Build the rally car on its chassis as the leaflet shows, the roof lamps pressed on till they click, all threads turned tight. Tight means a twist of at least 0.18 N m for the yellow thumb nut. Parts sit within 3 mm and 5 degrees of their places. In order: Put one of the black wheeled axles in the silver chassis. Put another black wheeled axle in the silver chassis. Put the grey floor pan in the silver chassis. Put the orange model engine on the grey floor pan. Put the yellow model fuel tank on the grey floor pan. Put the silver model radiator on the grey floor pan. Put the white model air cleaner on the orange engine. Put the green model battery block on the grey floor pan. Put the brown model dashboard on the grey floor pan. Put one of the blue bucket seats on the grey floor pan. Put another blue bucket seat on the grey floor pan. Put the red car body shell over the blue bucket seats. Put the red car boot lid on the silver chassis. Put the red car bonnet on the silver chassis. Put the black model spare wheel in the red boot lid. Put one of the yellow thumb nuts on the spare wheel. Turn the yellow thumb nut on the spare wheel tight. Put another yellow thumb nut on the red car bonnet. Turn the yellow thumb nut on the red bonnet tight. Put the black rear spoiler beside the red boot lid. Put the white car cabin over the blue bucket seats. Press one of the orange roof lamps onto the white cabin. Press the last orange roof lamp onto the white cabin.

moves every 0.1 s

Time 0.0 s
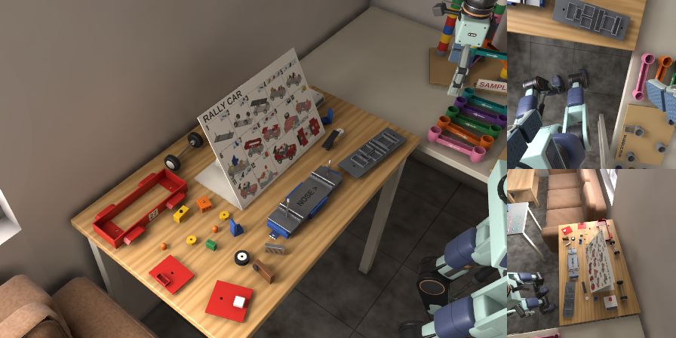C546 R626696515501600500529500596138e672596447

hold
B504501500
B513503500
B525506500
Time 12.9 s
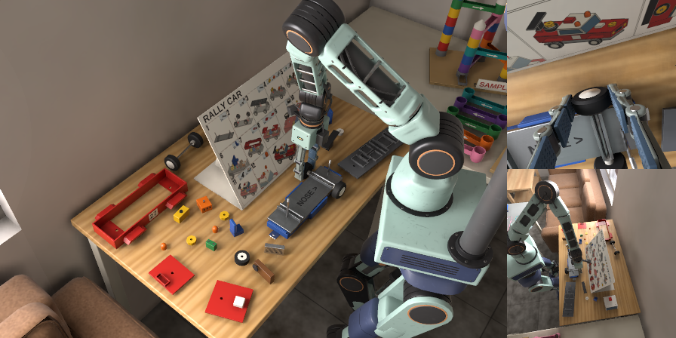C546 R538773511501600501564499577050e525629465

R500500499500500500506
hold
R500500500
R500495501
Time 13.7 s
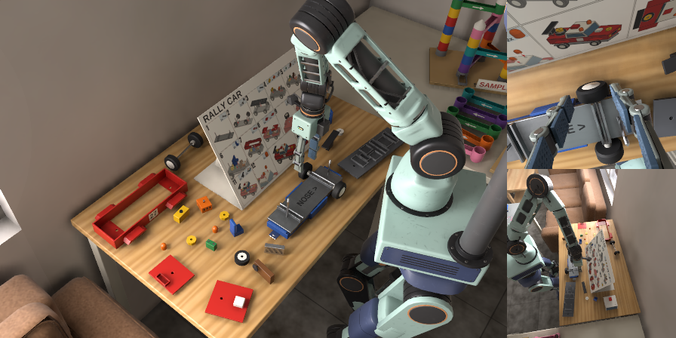C546 R537762511500600501565499576056e528623459

R484459507500508500500e507487471
R476455510500511500503e504491470
R470452512500514499500
R467451513500516499503
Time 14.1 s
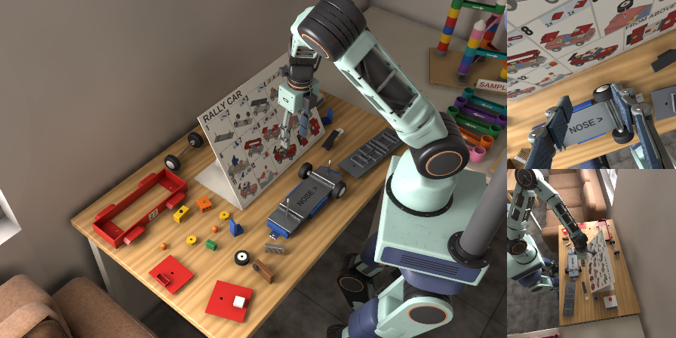C546 R527742516501600501578499563060e530619447

R465452514500517500500
R465454514499518500500e494505489
R463453515499518500500e491508494
R462454515500518500504e492508499
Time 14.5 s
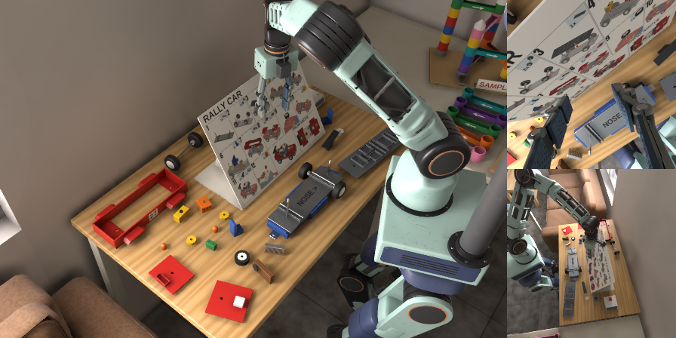C546 R511721522501600501592499540062e528620441

R463454515500518500500e492509504
R460459516500519500500e488513510
R454468518500522500500e483519518
R448480521500525501503e479527526
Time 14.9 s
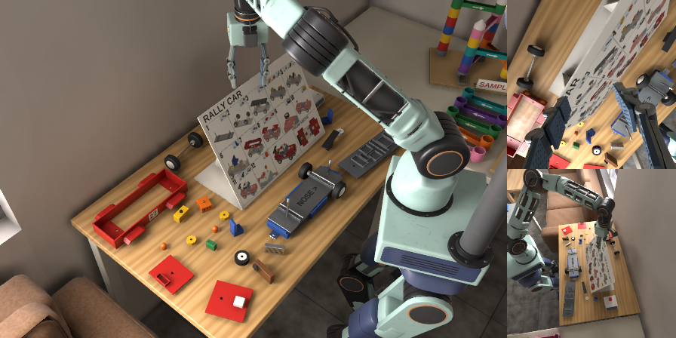C546 R493704530502600501600498509066e523626445

R445492522500526501500e478533533
R448509521500525501500e480536535
R454529518500522501500e483538532
R462544514500518502500e485537526
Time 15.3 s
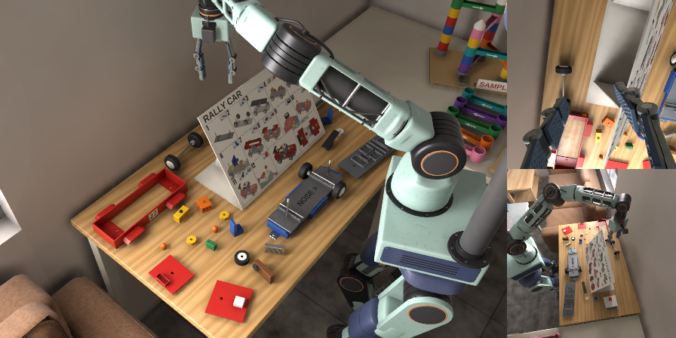C546 R472711538503600501597498475067e515641460

R470553511500514502500e487536519
R476557510500512502500e489536516
R479558509500511502500e490537517
R479559508500510501500
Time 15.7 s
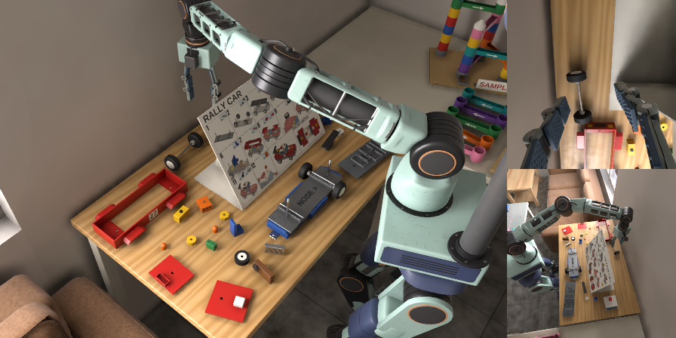C546 R462735543502600500591498458067e510657468

R480559508500509501500
R483553507500508502500
R486547506500507502500
R489536504501505501500
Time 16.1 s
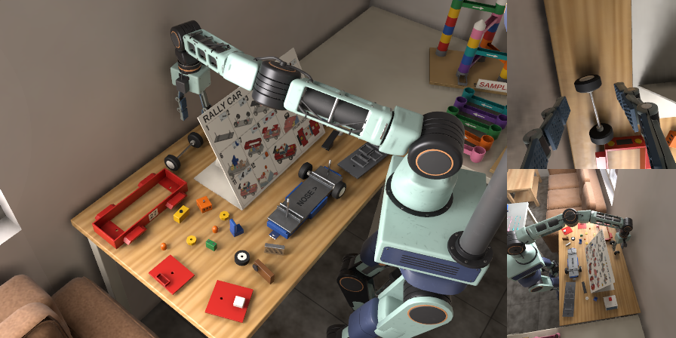C546 R455756545502600500585499448067e510673477

R494525503
R497514501500501501500
hold
hold
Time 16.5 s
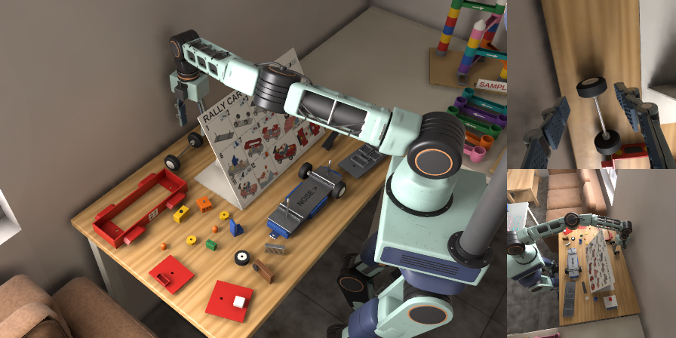C546 R454761546501600501585499447067e510678480

hold
hold
R500509501
R500519501
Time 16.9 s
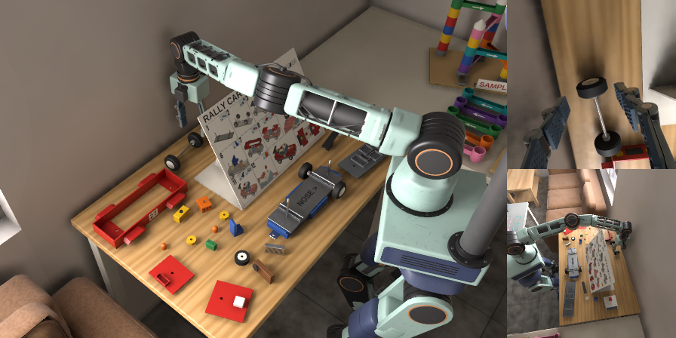C546 R454764546501600501585499447067e510679480

R501526501
R500526500
R500521500
R500513500
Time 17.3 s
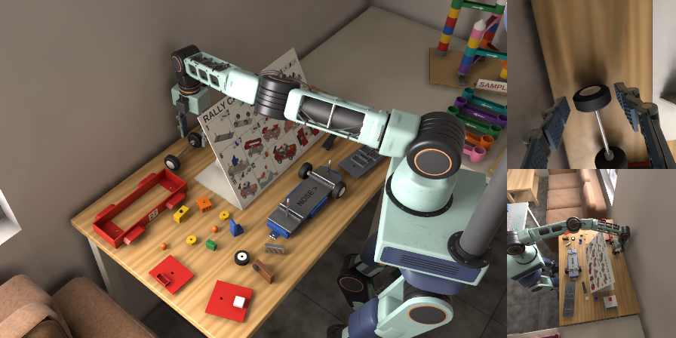C546 R454774546501600501585499447067e511685482

R500506500
hold
hold
R500499500500500500476
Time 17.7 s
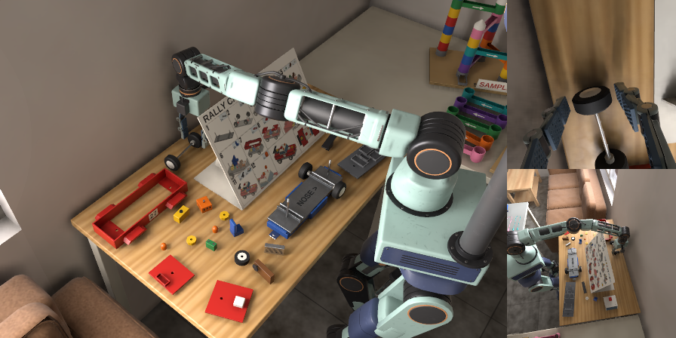C546 R454775546501600501585499447067e511686482

R500499500
hold
hold
hold
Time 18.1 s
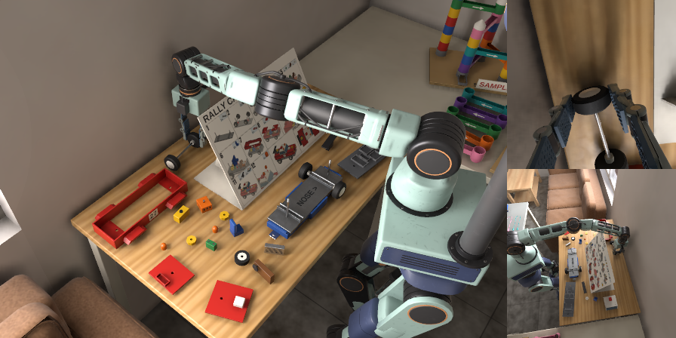C546 R454775546501600501585499447050e511686482

hold
hold
R500500500500500500490
hold
hold
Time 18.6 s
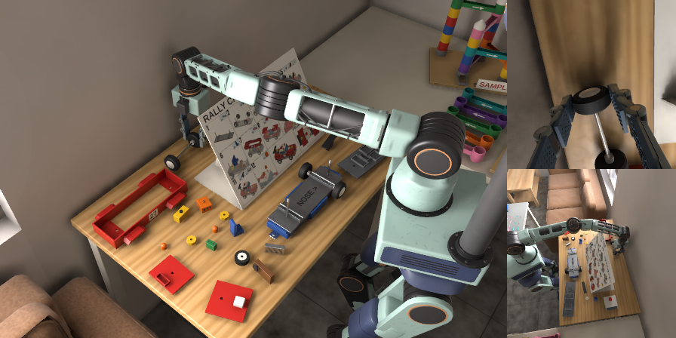C546 R454775546501600501585500447050e511686482

hold
hold
R500491499e497496495
R500480497500499500500e495490490
R498468488500496500500e492478482
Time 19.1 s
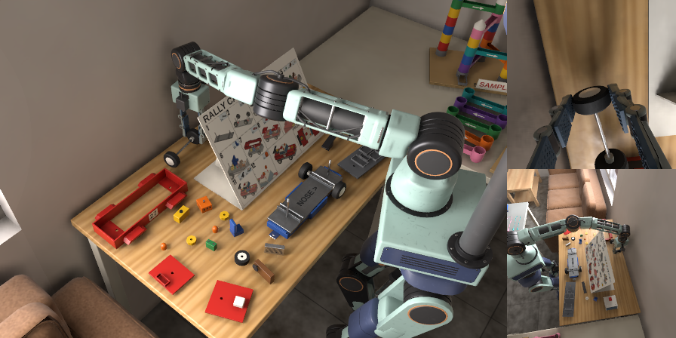C546 R454769545501600501585500448050e510684480

R497462479500494500500e490470473
R495456469500491499500
R494455461500488499500
R493457456500486499500
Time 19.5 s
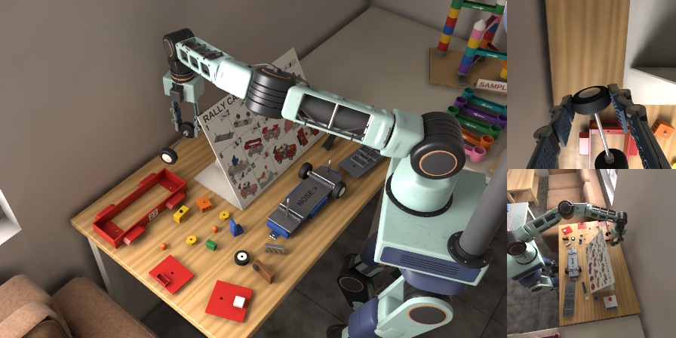C546 R451750531500600501592500462050e506668464

R494462453500485499500
R492472448499484499500e500477458
R491483443499483499500e502483456
R493493441500482499500e503486455
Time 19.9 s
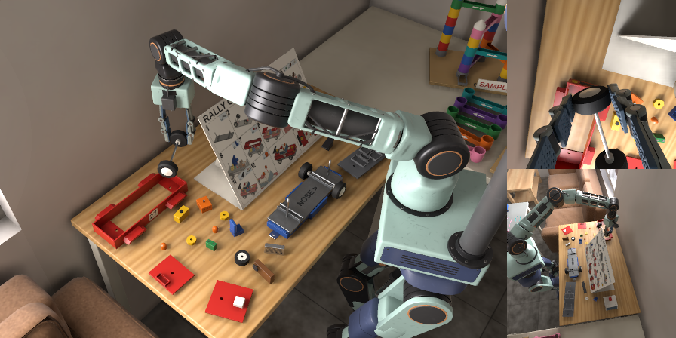C546 R447739507500600501599500486050e506657445

R496498438500481499500e506487454
R504502440500481499500e510486454
R513505441499481500500e514483453
R529505452499481500500e520477456
